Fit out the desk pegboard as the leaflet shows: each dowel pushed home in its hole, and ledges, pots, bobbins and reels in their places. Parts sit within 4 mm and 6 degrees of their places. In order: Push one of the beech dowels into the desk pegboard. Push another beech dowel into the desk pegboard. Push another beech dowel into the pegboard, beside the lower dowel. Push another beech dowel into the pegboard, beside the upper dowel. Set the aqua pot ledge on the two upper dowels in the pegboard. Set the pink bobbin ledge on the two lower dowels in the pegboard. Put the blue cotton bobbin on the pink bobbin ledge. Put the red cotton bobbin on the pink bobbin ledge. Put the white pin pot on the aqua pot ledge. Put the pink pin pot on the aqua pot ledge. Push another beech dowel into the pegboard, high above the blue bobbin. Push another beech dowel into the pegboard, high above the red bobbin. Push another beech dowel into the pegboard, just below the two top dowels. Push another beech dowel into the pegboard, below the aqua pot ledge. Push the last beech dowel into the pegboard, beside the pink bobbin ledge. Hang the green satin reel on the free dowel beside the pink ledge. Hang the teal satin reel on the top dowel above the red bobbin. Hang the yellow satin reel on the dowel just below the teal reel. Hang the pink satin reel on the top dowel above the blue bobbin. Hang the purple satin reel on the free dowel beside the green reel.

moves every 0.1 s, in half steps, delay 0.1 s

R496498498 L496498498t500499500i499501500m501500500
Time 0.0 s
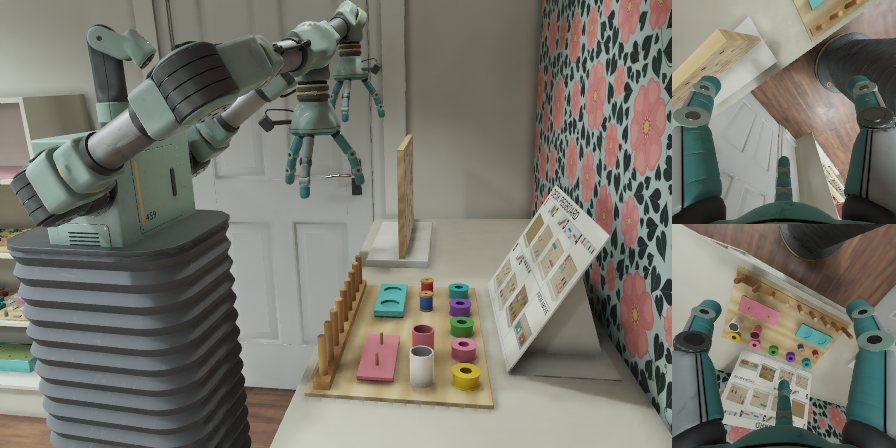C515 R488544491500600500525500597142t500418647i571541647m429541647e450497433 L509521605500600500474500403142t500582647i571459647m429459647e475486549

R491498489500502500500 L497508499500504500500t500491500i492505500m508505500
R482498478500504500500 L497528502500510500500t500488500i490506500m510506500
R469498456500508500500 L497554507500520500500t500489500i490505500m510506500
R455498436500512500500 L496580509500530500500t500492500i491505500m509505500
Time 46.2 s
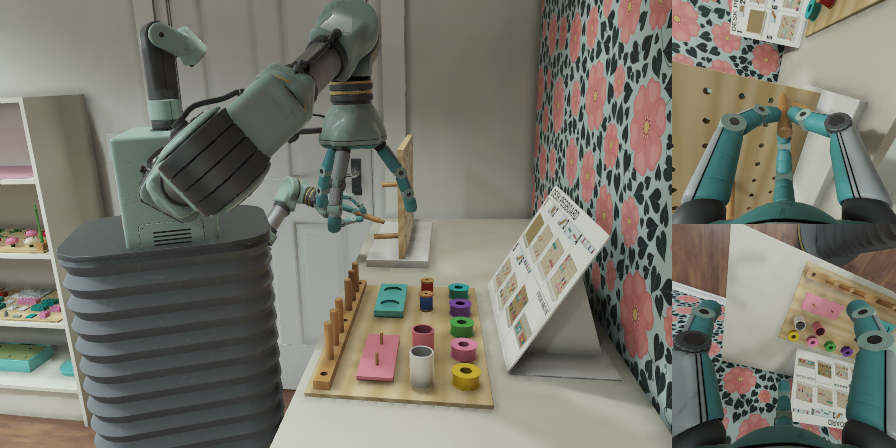C515 R504544433500600500537500593142t500418647i571541647m429541647e466517384 L513596622588524459454565440010t500513645i511494645m487493645e422622605

L515562598477468474500e548506448
L535554589475470478500
L554542570476478484500
L564528552479486489500
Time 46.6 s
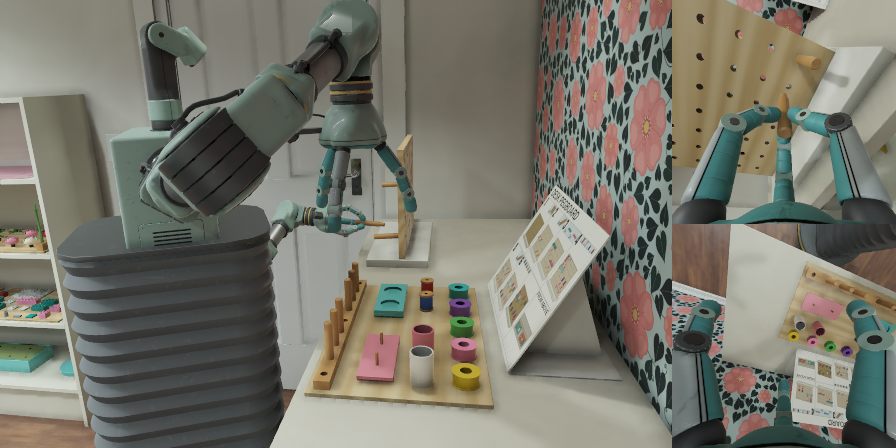C515 R504544433500600500537500593142t500418647i571541647m429541647e466517384 L515606639596506473475562426010t500513645i511494645m487493645e427623596

L558514530485492495500
L543504514
L524498504
hold
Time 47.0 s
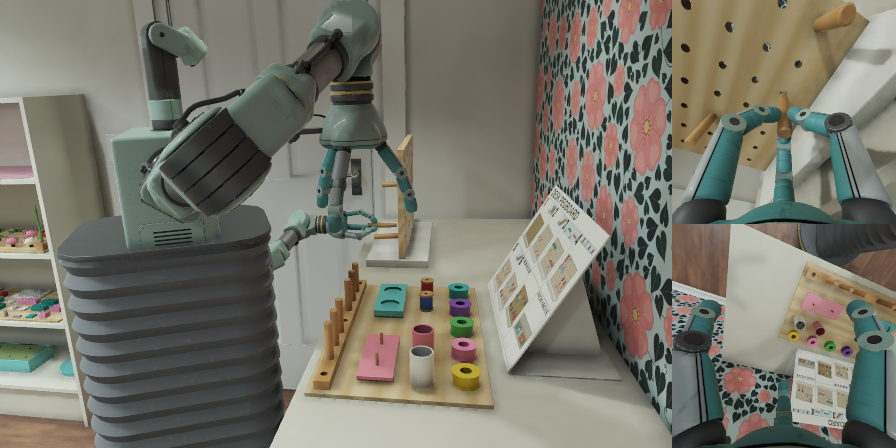C515 R504544433500600500537500593142t500418647i571541647m429541647e466517384 L524610646598500479483556419010t500513645i511494645m487493645e435621597

hold
hold
L503498501
L504498500
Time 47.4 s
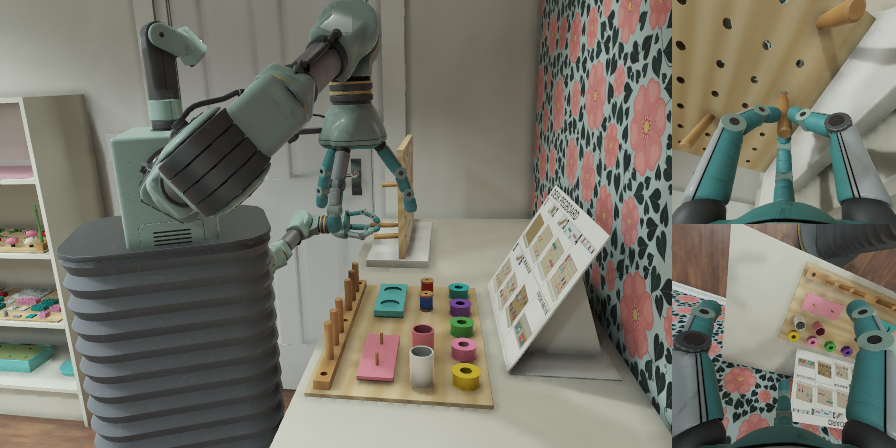C515 R504544433500600500537500593142t500418647i571541647m429541647e466517384 L526610646598500480483555418010t500513645i511494645m487493645e436620596

L506498499e516494495
L508498498
L509498499
L511500498
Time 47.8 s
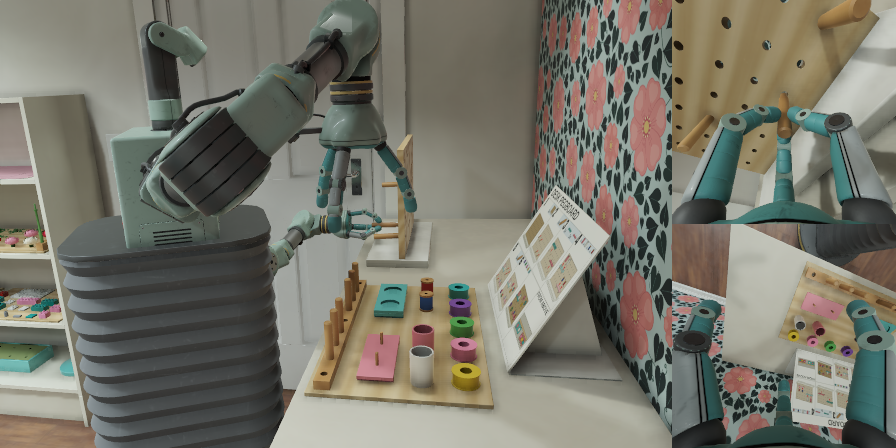C515 R504544433500600500537500593142t500418647i571541647m429541647e466517384 L527610646598500480483555418010t500513645i511494645m487493645e438620596

L512498497
L514498496i490507495m512507494
L517496497501500502500
L517496497501498502500
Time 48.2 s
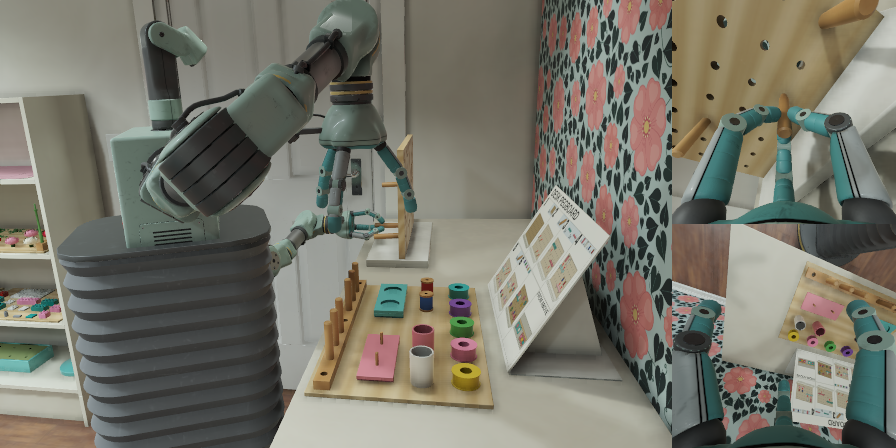C515 R504544433500600500537500593142t500418647i571541647m429541647e466517384 L529610645598500479483555418010t500513645i511494645m488493645e440619596

L517496497
L514496496501498502500
hold
hold
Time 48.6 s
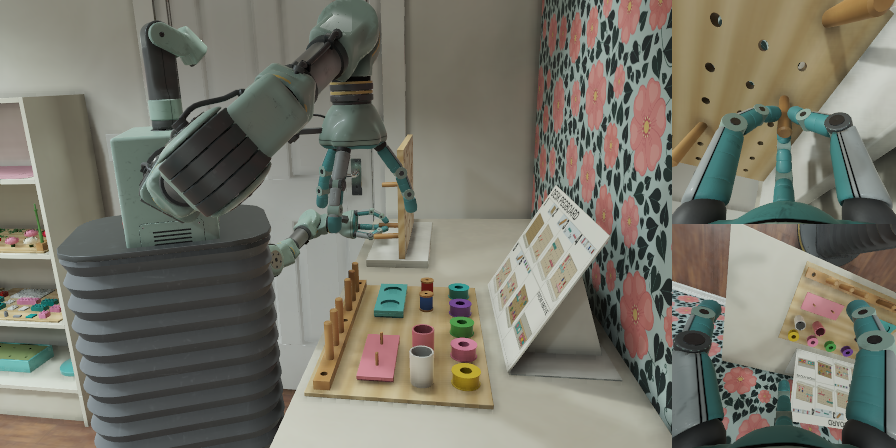C515 R504544433500600500537500593142t500418647i571541647m429541647e466517384 L532610645598501480483556419010t500514645i511495646m488493646e442618595

hold
Li490505495m510507494
hold
hold
Lt500496498i495503497m505504497
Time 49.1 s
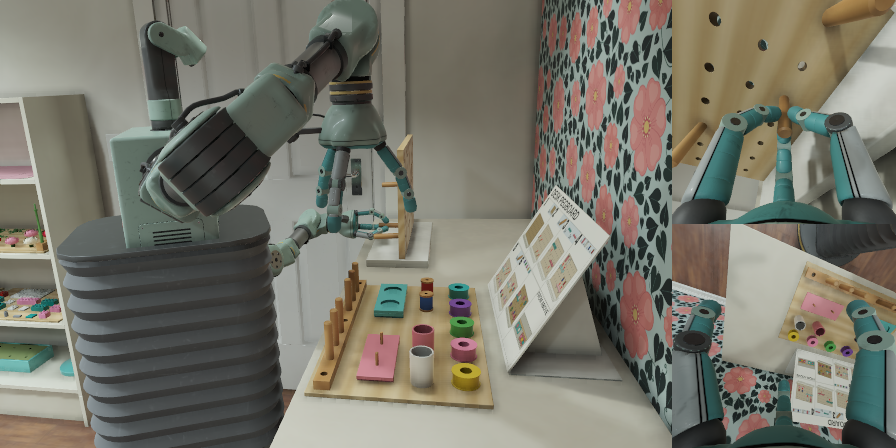C515 R504544433500600500537500593142t500418647i571541647m429541647e466517384 L532610645598502481483556419010t500514645i511494646m488493646e442618595

Lt500501500i500501500m501500500
Lt500501500i501499500m499499500
Lt500502500i502498500m498498500
Lt500503500i503498500m497498500
Lt500508500i509495500m493496500
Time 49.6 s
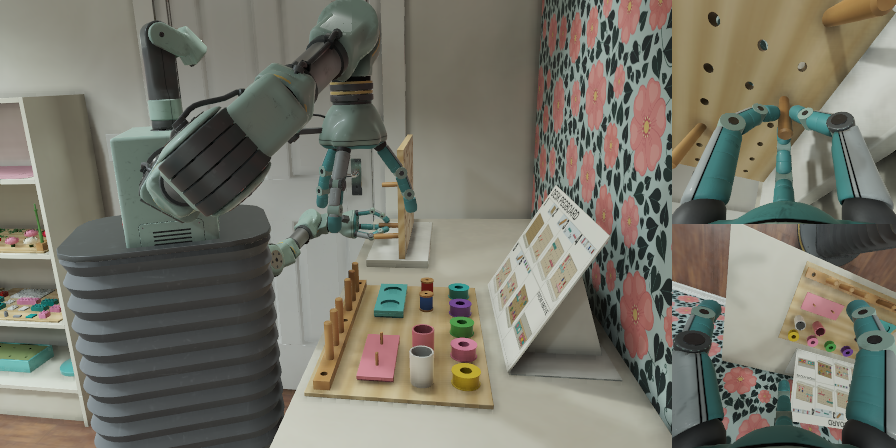C515 R504544433500600500537500593142t500418647i571541647m429541647e466517384 L533610645598502480483556419015t500516646i513493646m486492646e442618595

Lt500516501i515491501m486492501
Lt500518501i516490501m484491501
hold
hold
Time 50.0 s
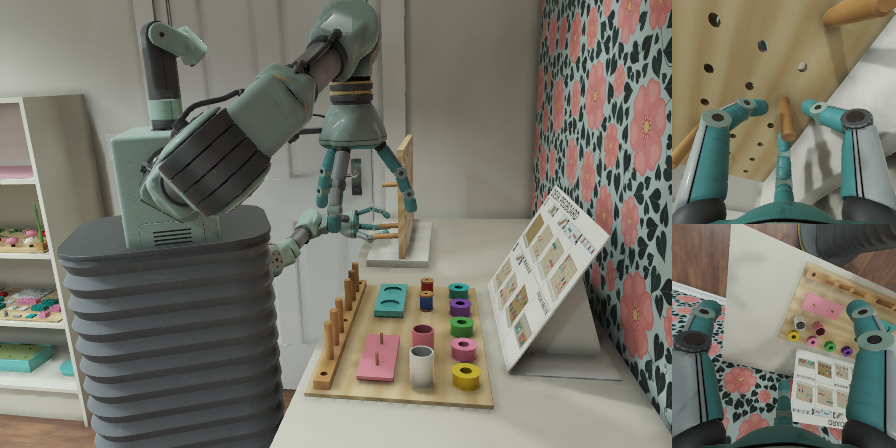C515 R504544432500600500537500593142t500418647i571541647m429541647e466517384 L533610645598501480483556419049t500533647i528484647m472484647e442618595

Li503498500
hold
L492498502
L483498503
L466496506
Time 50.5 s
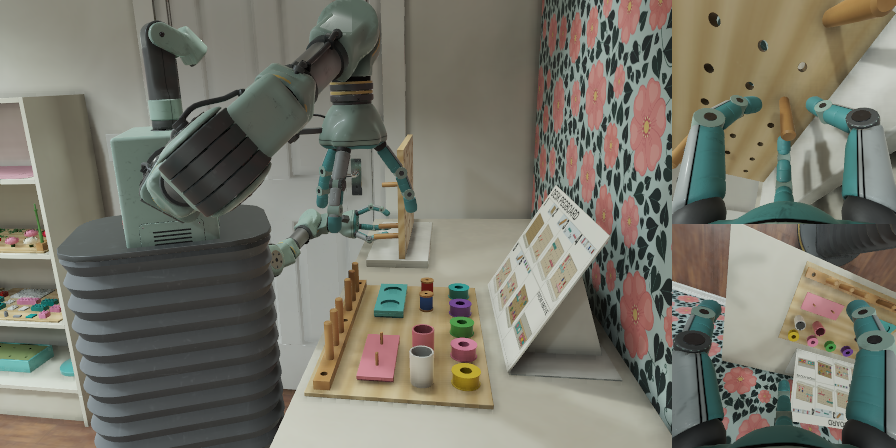C515 R504544433500600500537500593142t500418647i571541647m429541647e466517384 L533610645598501480483556419058t500537647i532482647m468481647e442618595

L449496508
L432492504507502500500e456516505
L426486493513506502500e449518505
L432476480522512505500
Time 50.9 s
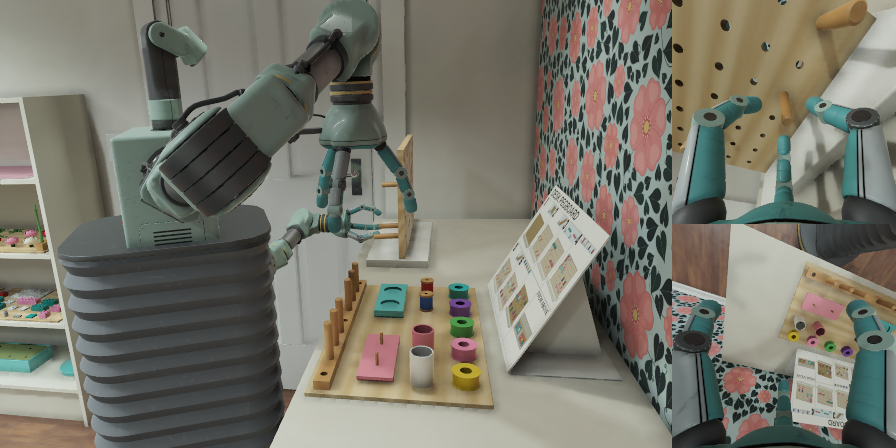C515 R504544433500600500537500593142t500418647i571541647m429541647e466517384 L525609645598502480483557420058t500537647i532482647m468481647e437620595

L444466466526520512500
L460454454529526517500
L471444445528530523500
L481436434525532527500e467478573
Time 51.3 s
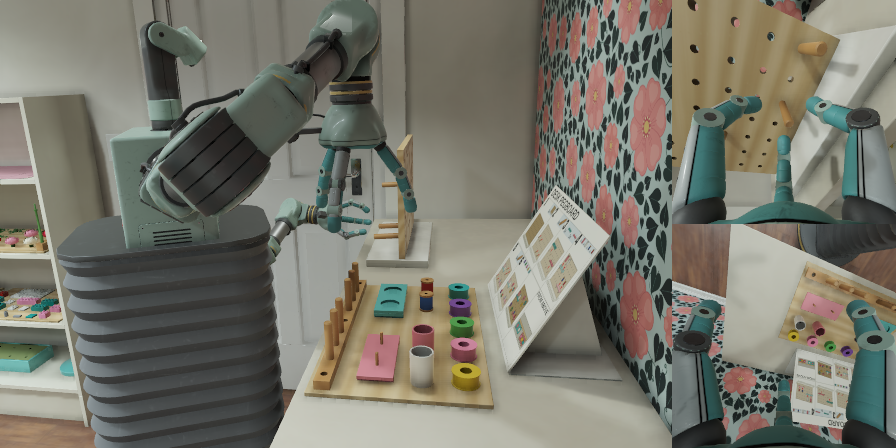C515 R504544433500600500537500593142t500418647i571541647m429541647e466517384 L516604640595512471471566431058t500537647i532482647m468481647e428622599

L490430425524534528500e479466585
L495422414522536529500e490456592
L502416406521536527500e503442601
L504412397519534528500e516428605
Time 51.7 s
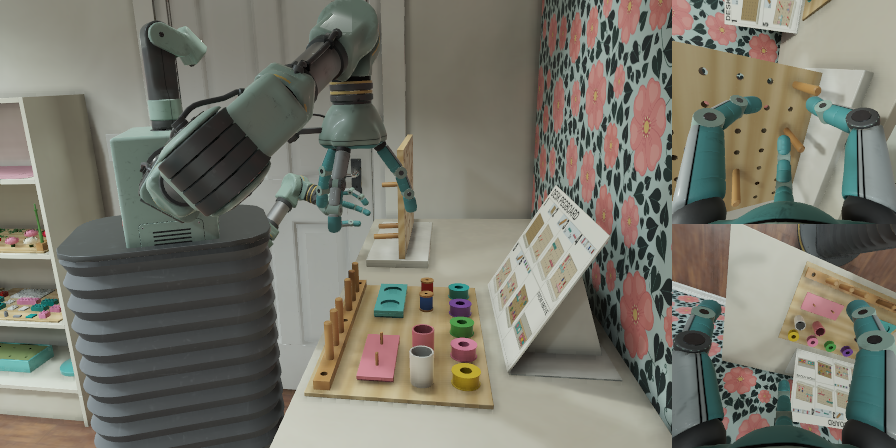C515 R504544433500600500537500593142t500418647i571541647m429541647e466517384 L514595629586529459451569446058t500537647i532482647m468481647e423618612

L506412389519532528500e532416604
L504414383518530529500e547406598
L504418379518528529500e564396587
L503424377518526529500e578390572
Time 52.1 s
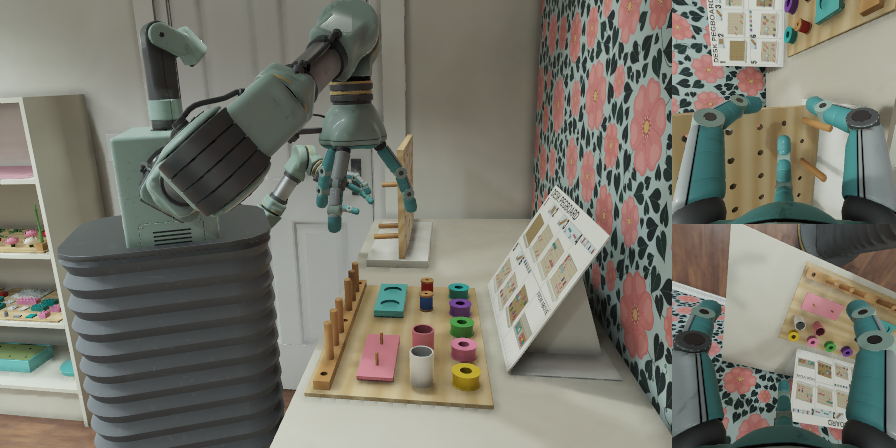C515 R504544433500600500537500593142t500418647i571541647m429541647e466517384 L515580609570549448430563466058t500537647i532482647m468481647e427606629

L500432376518522529500e590388556
L495444375519520528500e597388537
L492454374521516527500e603392520
L486468373524514528500e607392503
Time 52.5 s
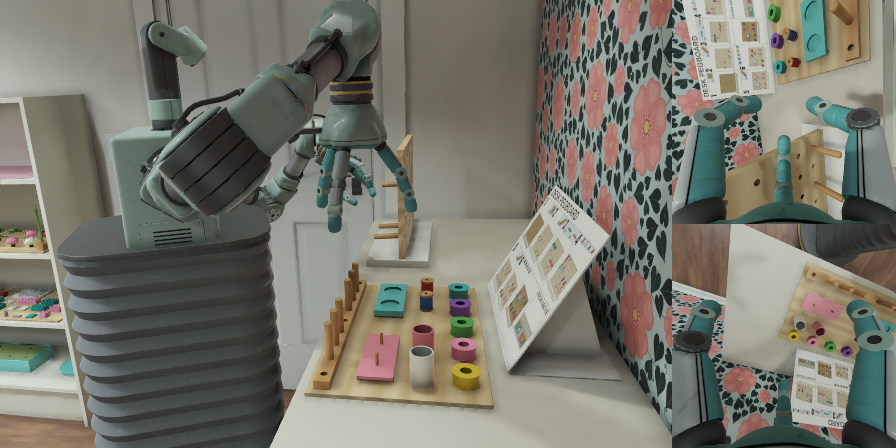C515 R504544433500600500537500593142t500418647i571541647m429541647e466517384 L515571591556563446419555480058t500537647i532482647m468481647e440588639

L484482372526512528500e612394484
L477500373530512531500e613400467
L474516376533510531500e613406451
L473532381535508530500e608416435
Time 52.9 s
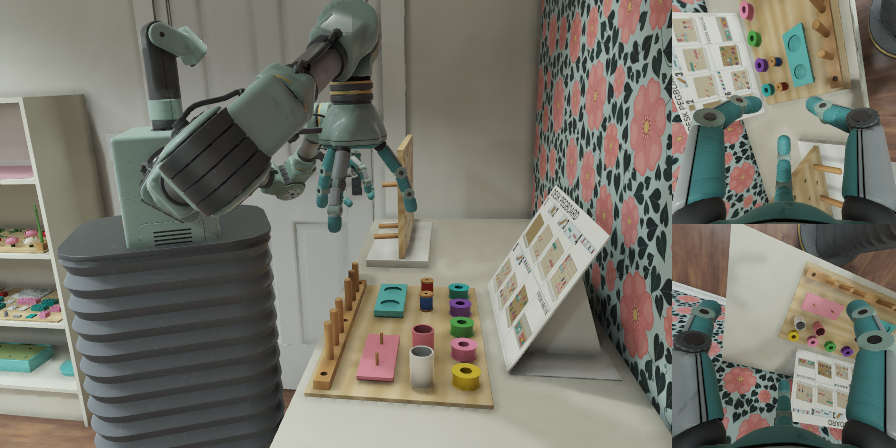C515 R504544433500600500537500593142t500418647i571541647m429541647e466517384 L512569567538581455409541496058t500537647i532481647m468481647e458570638

L472548388537508531500e602428422
L474564399539508530500
L478578408539510530500
L479590419540510527500
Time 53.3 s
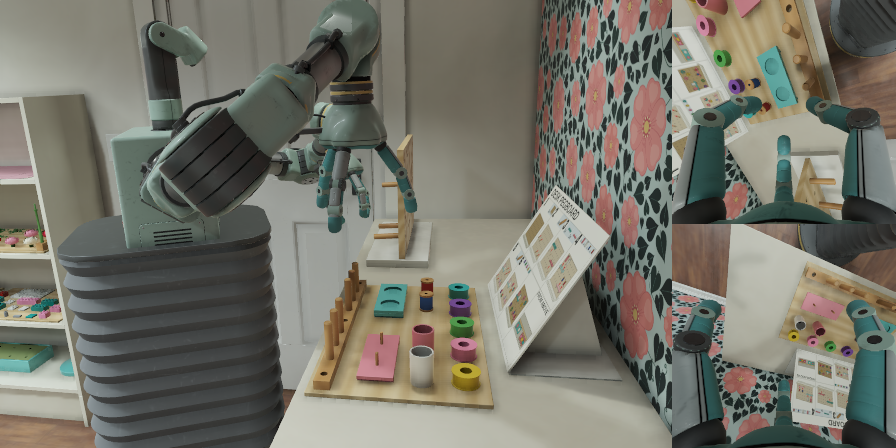C515 R504544432500600500537500593142t500418647i571541647m429541647e466517384 L507578549521594473403524507058t500537647i532481647m468481647e475557626

L482598427538512528500e563502395
L486598438536510525500e551516399
L489588451530510522500
L491564466521506515500
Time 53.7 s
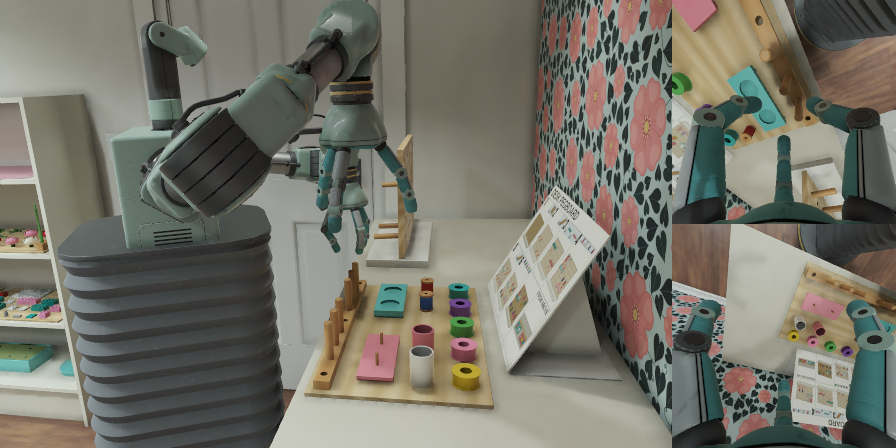C515 R504544432500600500537500593142t500418647i571541647m429541647e466517384 L504592539507599491402508516058t500537647i532481647m468481647e486555610

L492536484511504507500
hold
L496502500
hold
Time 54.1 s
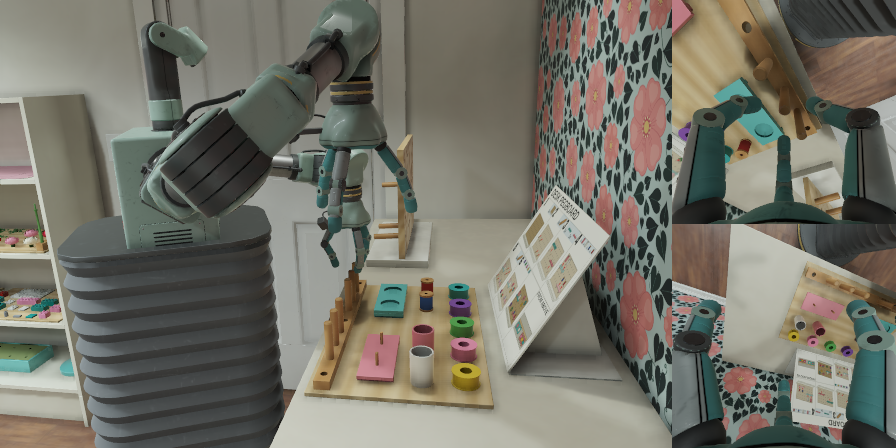C515 R504544432500600500537500593142t500418647i571541647m429541647e466517384 L503601535500600500402500519058t500537647i532481647m468481647e489557602

hold
L498514501t500495500i496502500m504502500
L498530501t500487500i489506500m511506500
L497546502t500487500i489506500m511506500
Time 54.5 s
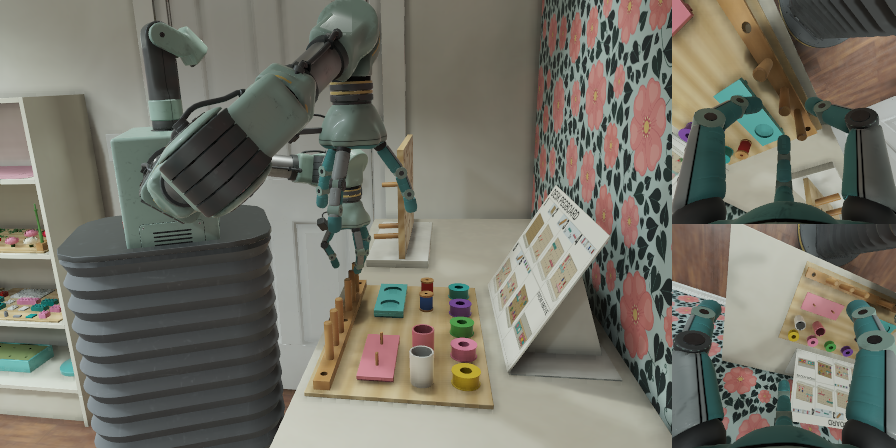C515 R504544432500600500537500593142t500418647i571541647m429541647e466517384 L503602535500600500402500519053t500534647i530482647m470482647e489557602

L497548502t500487500i489507500m511507500e485556495
L497540502t500488500i489507500m511507500
L497526502t500497499i496502499m504503499
L497514499500500500500t500493497i491505496m509505496
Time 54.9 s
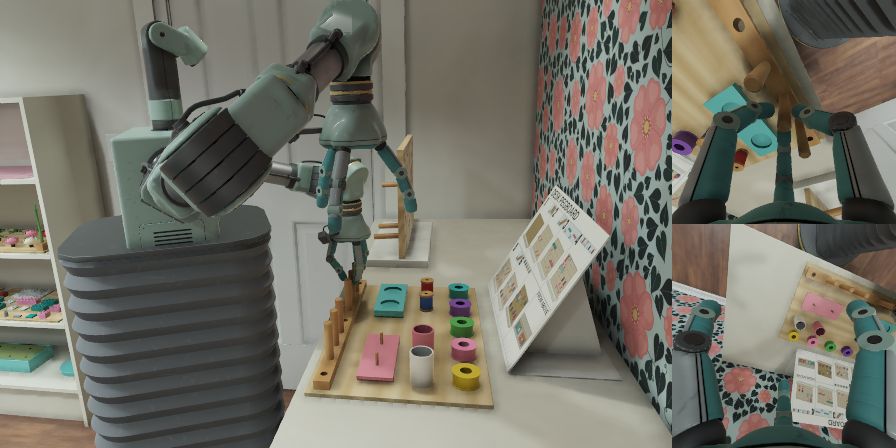C515 R504544432500600500537500593142t500418647i571541647m429541647e466517384 L503609535500600500402500519021t500517647i517490647m483490647e487565602

L498502501t500499499i498501499m502501499
L498486501t500495499i494504498m506503498
L498468504t500492498i491505496m509505496
L498444508495500496500t500490496i488507494m512507494
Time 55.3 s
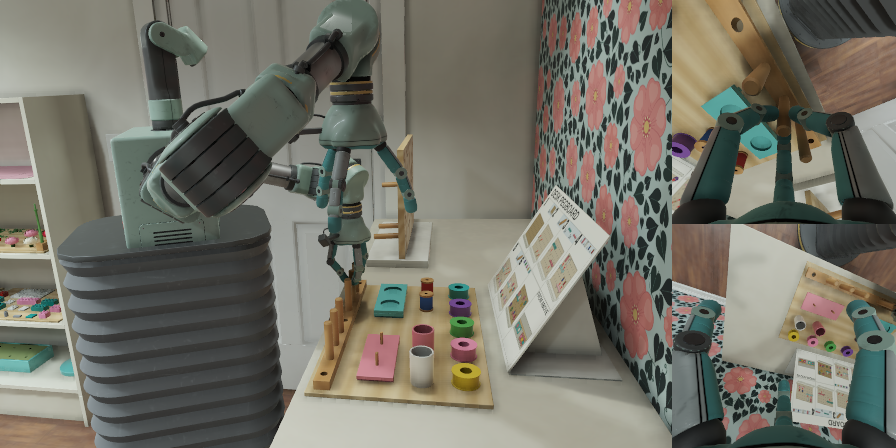C515 R504544432500600500537500593142t500418647i571541647m429541647e466517384 L503610535500600500402500519013t500515646i513493645m487493645e486567601

L499422514491498493500e504452523
L500402528485496486500
L503390540478496478500
L505386555472496473500e464470584
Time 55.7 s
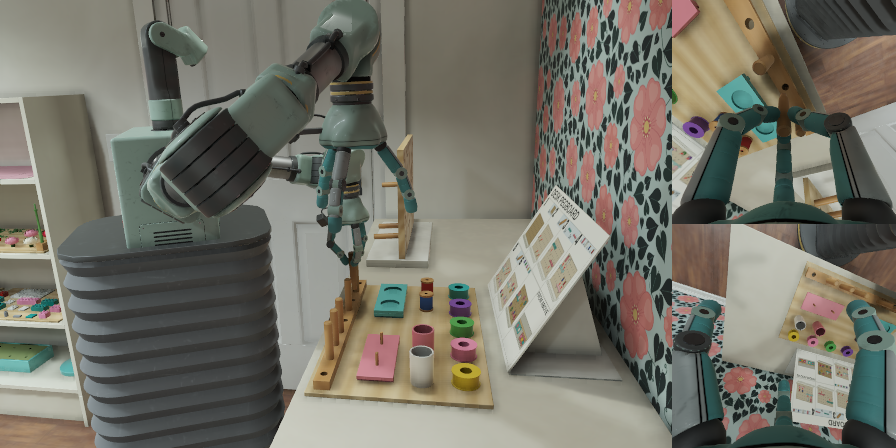C515 R504544432500600500537500593142t500418647i571541647m429541647e466517384 L504597537505600495402506517011t500513646i512493645m488493645e487559605

L508388568470496469500e452484592
L512392579469496467500e442500593
L516398588469498467500e434510589
L518404596469500467500
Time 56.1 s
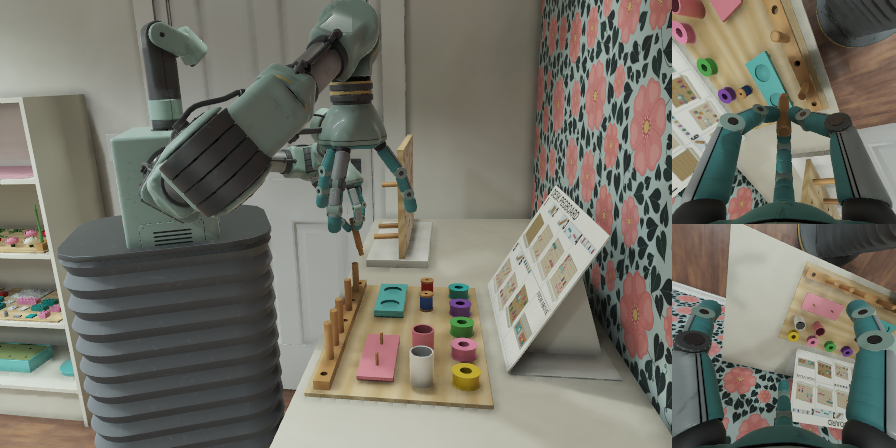C515 R504544433500600500537500593142t500418647i571541647m429541647e466517384 L506579547522595478404525513011t500513646i512493645m488493645e480554620

L520412603471500468500
L522420610473500467500e418538573
L522426618476500468500e419546560
L522436622480500467500e422552549
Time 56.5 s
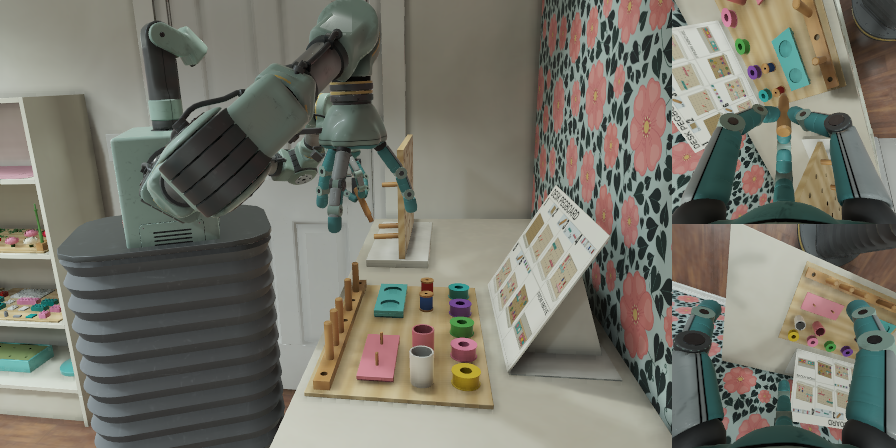C515 R504544432500600500537500593142t500418647i571541647m429541647e465517384 L511565563538585463410543507011t500513646i512493645m488493645e468558634

L519446621483498468500e426550540
L517458606486498473500e439546527
L513468588489498478500e457540514
L508480556e475526508
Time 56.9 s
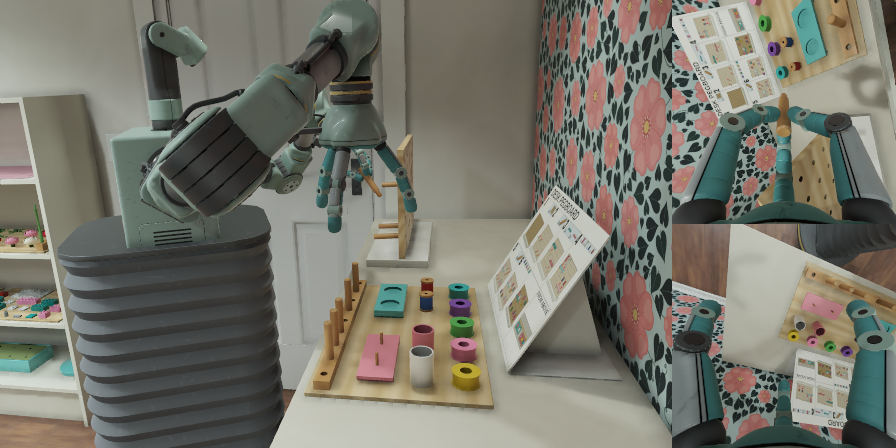C515 R504544433500600500537500593142t500418647i571541647m429541647e465518384 L515557580550574455418557502011t500513646i512493645m488493645e456566642

hold
hold
hold
hold
hold
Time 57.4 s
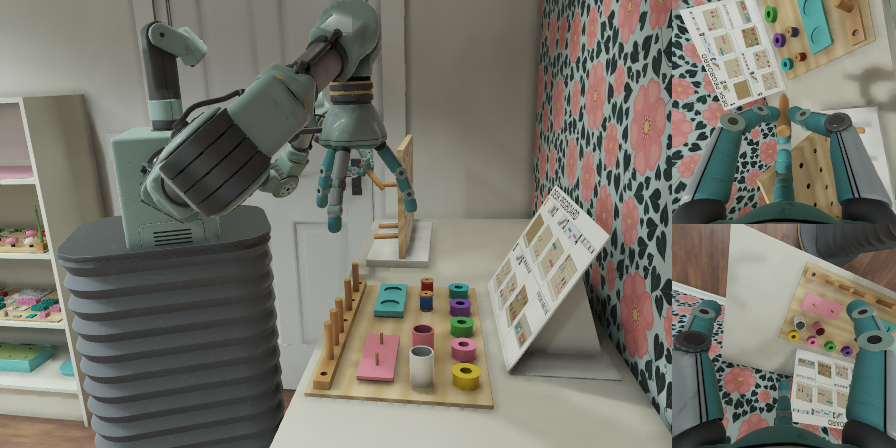C515 R504544433500600500537500593142t500418647i571541647m429541647e466518384 L516555587554570453421561500011t500513646i512493645m488493645e452569643

B499504498
B497514494
L495498503499500498500 B495529487
B493543481
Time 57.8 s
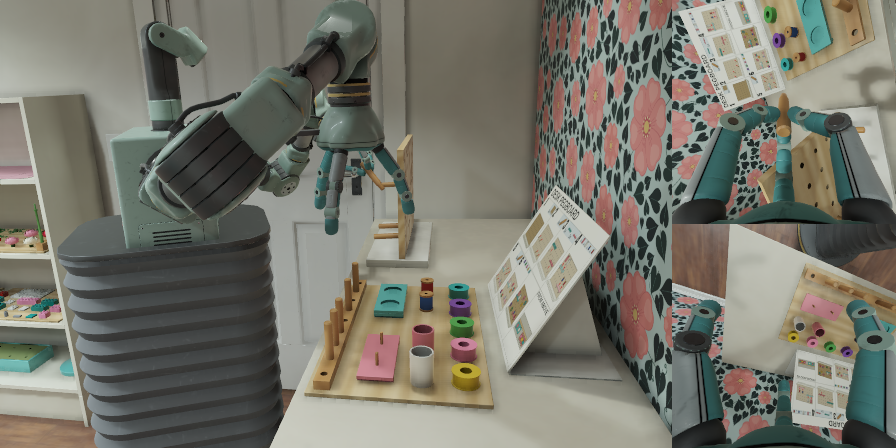C515 R502544433499600501539499592142t500418647i571541647m429541647e464517385 L516554587553571453421561501011t500513646i512493645m488493645e452569645

B491553476
B490558474
B491558474
B492553476
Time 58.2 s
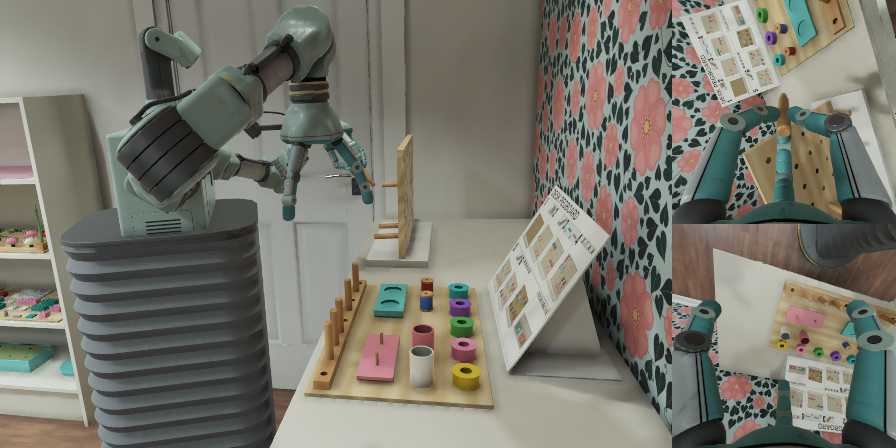C515 R489543448500600500544500590142t500418647i571541647m429541647e448517401 L512555601551569450421562505011t500513646i512493645m488493645e452569661

B493542481
B495529487
B498513494
hold
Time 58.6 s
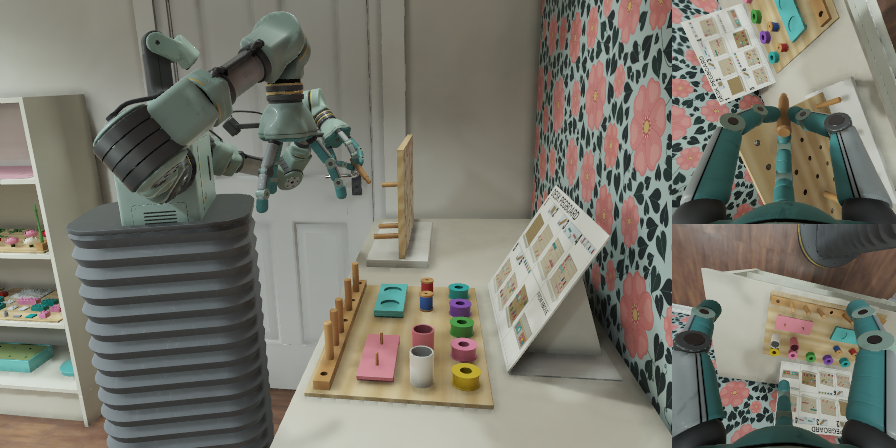C515 R478543461500600500549500587142t500418647i571541647m429541647e434518416 L510555613548569446422562510011t500513646i512493645m488493645e454569675

L499496491
hold
hold
hold
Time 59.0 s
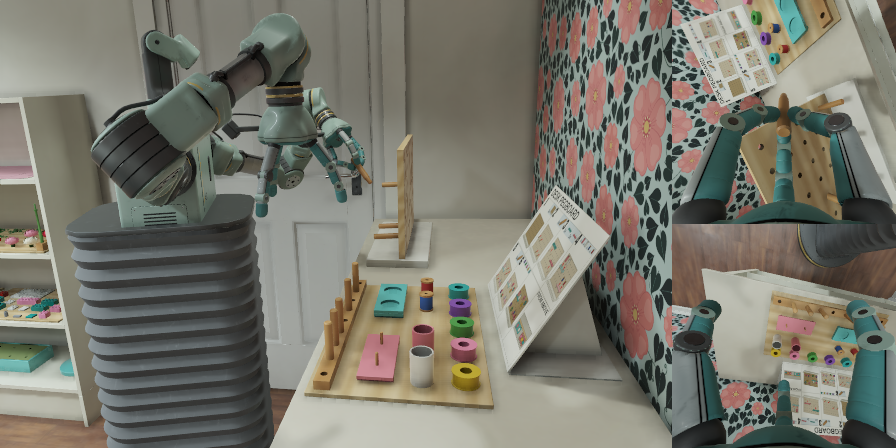C515 R479544459500600501549500587142t500418647i571541647m429541647e434518417 L511554611548570447422561511011t500513646i512493645m488493645e454569675

hold
hold
hold
Lt500491495m510506494
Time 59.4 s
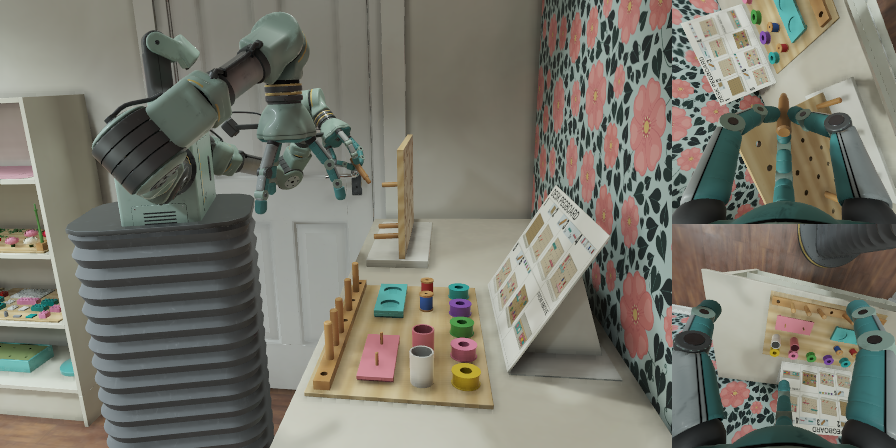C515 R478543461500600500549500587142t500418647i571541647m429541647e434517417 L510555612548570447422562510011t500513646i512493645m488493645e454569675

hold
hold
hold
L503498524496496493500
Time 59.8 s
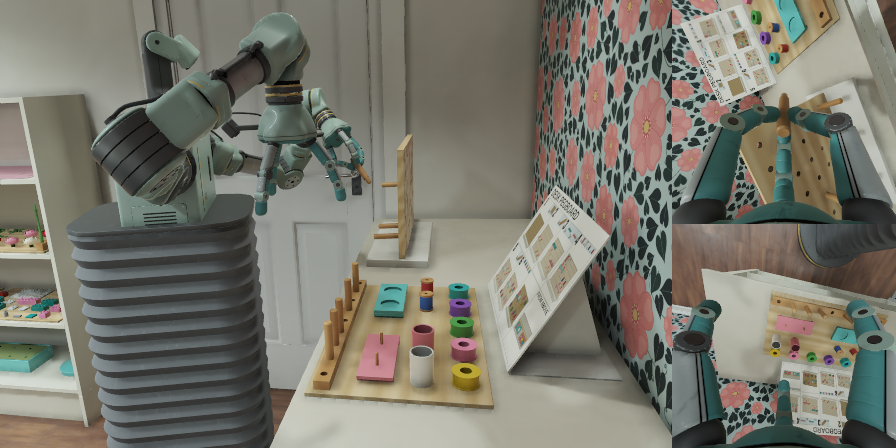C515 R478544460500600500549500587142t500418647i571541647m429541647e434518417 L510555612548570447422562510011t500513645i512493645m488493645e454569675

L509498550491492489500
L517496586486486480500e455560504
L522496610480482475500e450574498
L524496628480480470500e450584486
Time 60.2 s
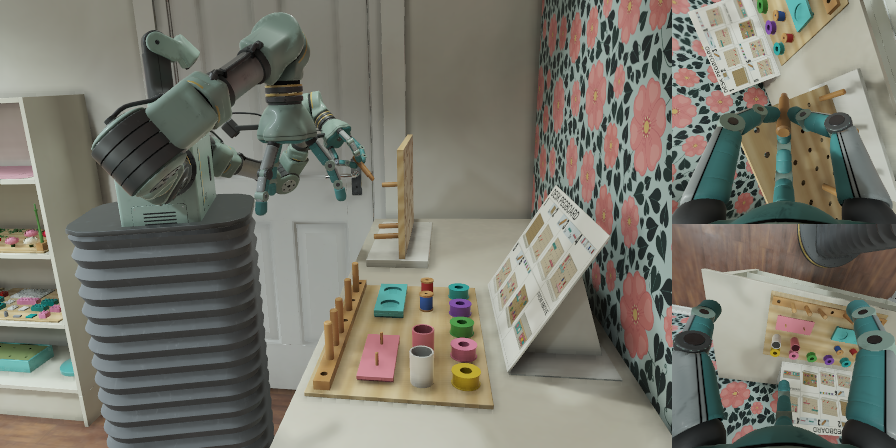C515 R478544460500600500549500587142t500418647i571541647m429541647e434518417 L513554620555563446426567503011t500513645i512493645m488493645e450573676

L526498636479478468500e458582476
L525500639479476468500e469576467
L527506638481476469500e482570459
L526514636481474469500e493564450
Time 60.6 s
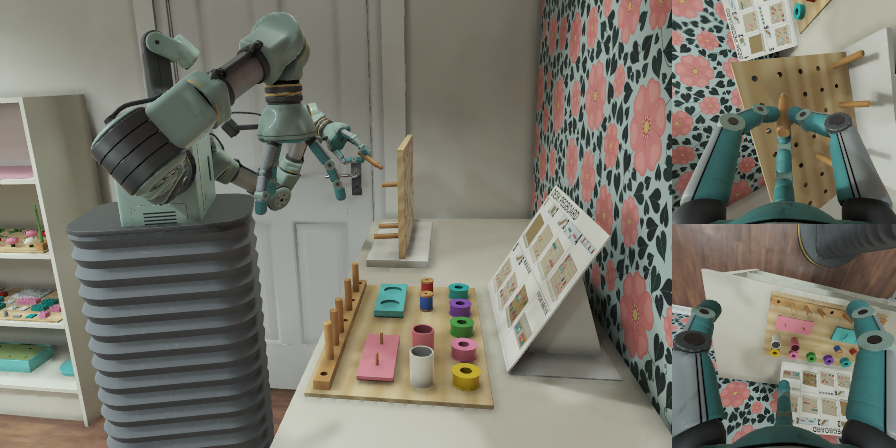C515 R478544460500600500549500587142t500418647i571541647m429541647e434517417 L518553642571546446439578486011t500513645i512493645m488493645e443586674

L525520634484474470500e505558443
L526532632484472470500e513554436
L526544629484470470500e520550429
L527556622485468472500e528546422
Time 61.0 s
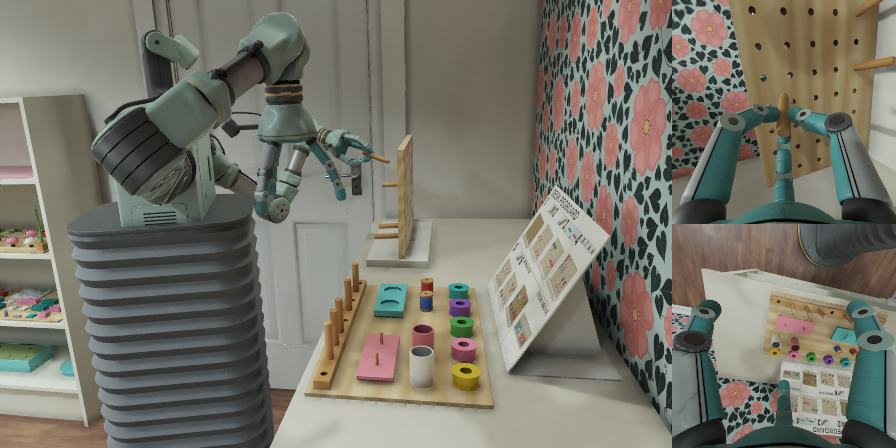C515 R478544460500600500549500587142t500418647i571541647m429541647e434517417 L523557664584527453456585470011t500513645i512493645m488493645e442596666

L526566617485466472500e534538421
L527576610486466473500e537530422
L527580603485468474500e536520432
L528582593484472482500e532506453
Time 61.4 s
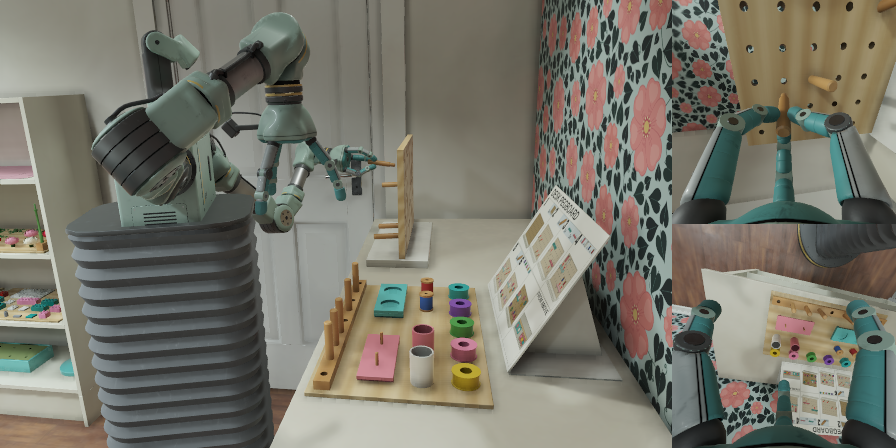C515 R478544460500600500549500587142t500418647i571541647m429541647e434518417 L528567684594510468476587457011t500513645i512493645m488493645e445603654

L528578586485478486500e528494476
L531564570486486492500e524482497
L532548553487492498500e522476510
L530528531491496501500
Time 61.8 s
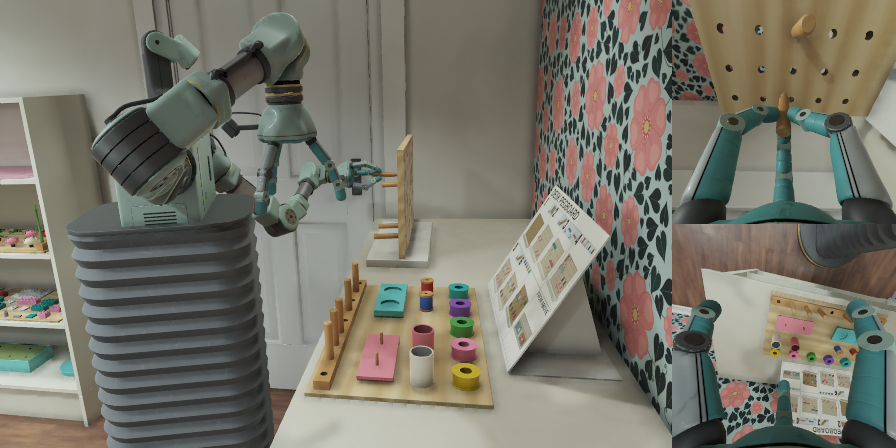C515 R478544460500600500549500587142t500418647i571541647m429541647e434518417 L533580698598500478488584447011t500513645i512493645m488493645e449603649

L525514515
hold
L507498500
hold
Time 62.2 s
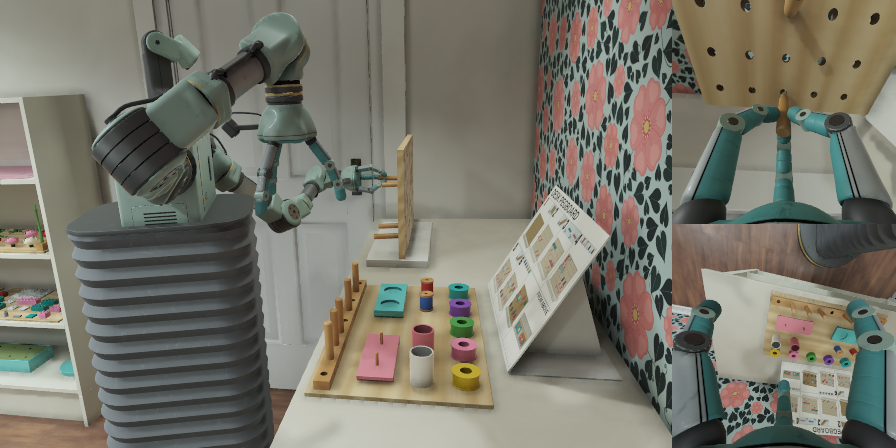C515 R478544460500600500549500587142t500418647i571541647m429541647e434518417 L537583700598500479488582444011t500513645i512493645m488493645e452600651

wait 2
L499496498
L502494496
L504494495
L506494494
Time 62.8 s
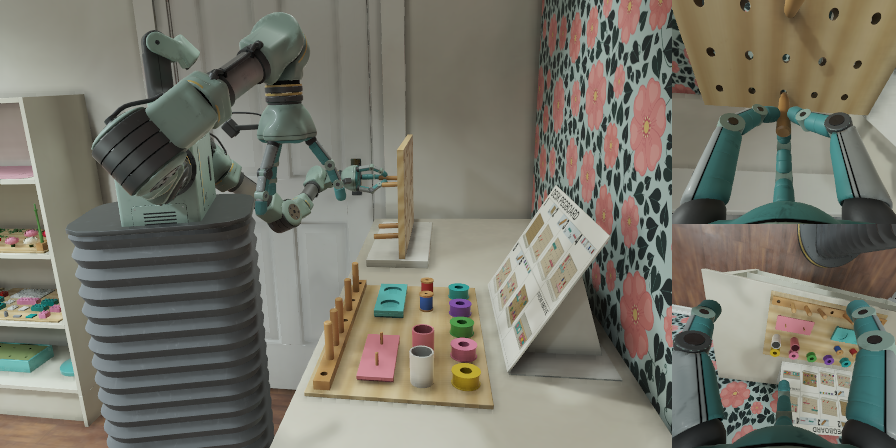C515 R478544460500600500549500587142t500418647i571541647m429541647e434518417 L538583700598500479488582444011t500513645i512493645m488493645e452600650

L507496496
L508496498
L511496498
L512498497499500498500
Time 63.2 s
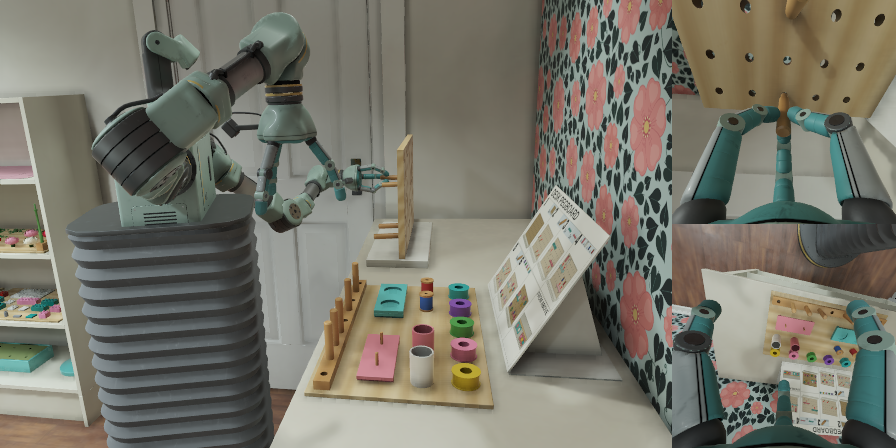C515 R478544460500600500549500587142t500418647i571541647m429541647e434518417 L539582699598500479488582445011t500513645i512493645m488493645e453599650

L516498495
L519500496498500497500
L517500497
L515500498
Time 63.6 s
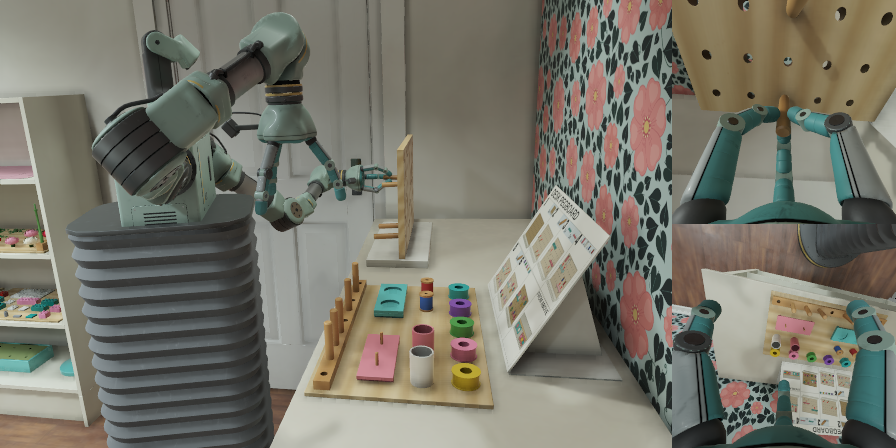C515 R478544460500600500549500587142t500418647i571541647m429541647e434518417 L542582699598499479489582444011t500513645i512493645m488493645e454598650

L508498498501500497500
hold
hold
hold
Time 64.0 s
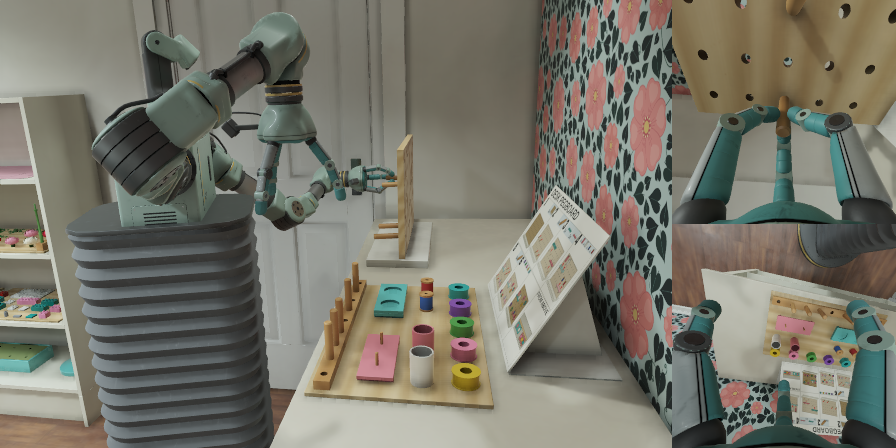C515 R478544460500600500549500587142t500418647i571541647m429541647e434518417 L544583699598498479490582444010t500513645i512493645m488493645e455598649

hold
Lt500495498i495503498m505503498
Lt500501500i499500500m501500500
L500498500t500502500i501499500m499499500
L500498500t500503500i502499500m498499500
Lt500503500i503498500m497498500
Lt500508500i508496500m492496500
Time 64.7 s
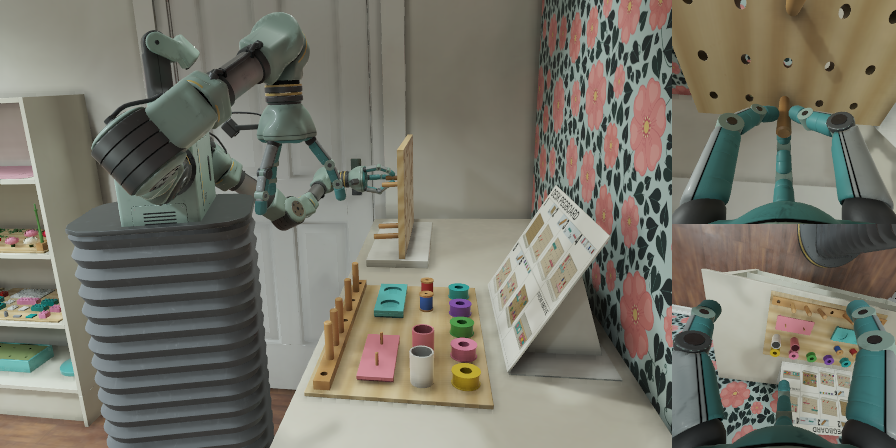C515 R478544460500600500549500587142t500418647i571541647m429541647e434517417 L544583698598498479490582444014t500515646i513492646m487492645e456598649

Lt500516501i515492501m485492501
Lt500523501i521488501m479488501
Lt500527501i524486501m476486501
Lt500527500i524486500m476486500
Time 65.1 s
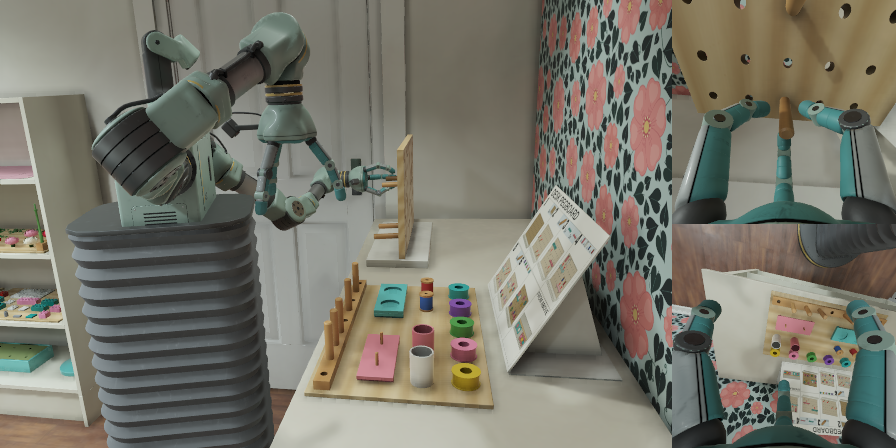C515 R478544460500600500549500587142t500418647i571541647m429541647e434518417 L544583698598498479490582444046t500532647i526485646m473485646e456598649

Li517490500
hold
hold
hold
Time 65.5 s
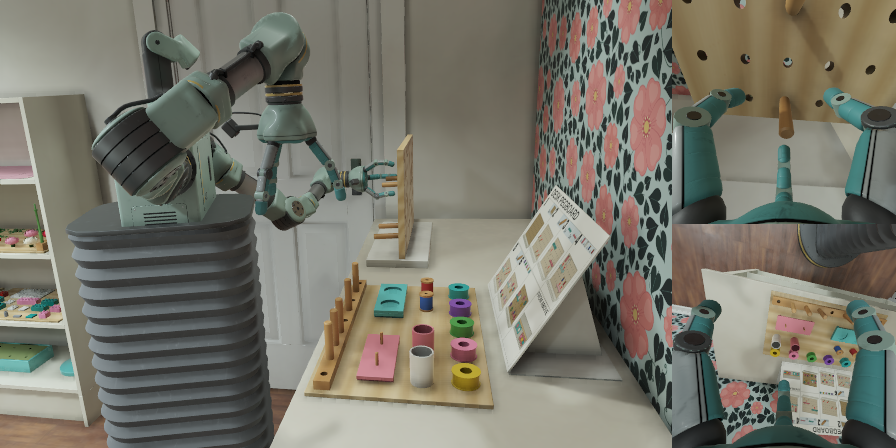C515 R478544460500600500549500587142t500418647i571541647m429541647e434518417 L544583698598498479490582444097t500557647i549472647m451472647e456598649

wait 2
L491496501
L483498503
L468498505
L449498508502500499500e479518501
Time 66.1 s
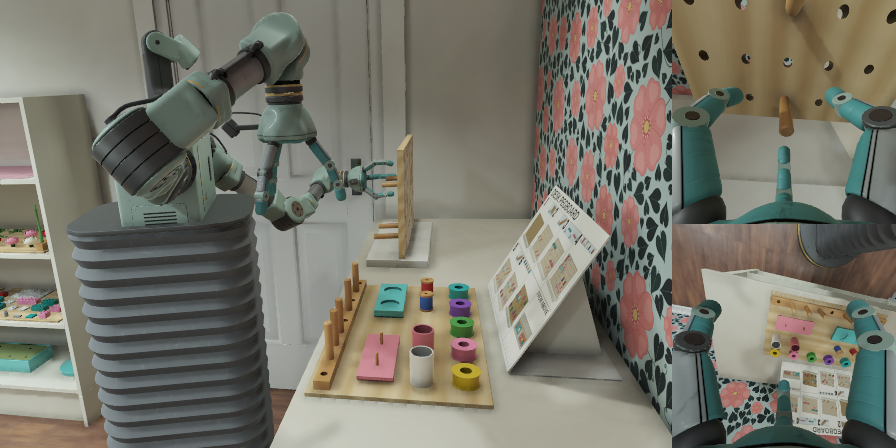C515 R478544460500600500549500587142t500418647i571541647m429541647e434518417 L543583699598498479490582444101t500559647i551471647m449471646e455598649

L428496501508500498500e467530496
L412496490517500497500e456542489
L402492473527500495500e446552481
L395486458535500493500e440558473
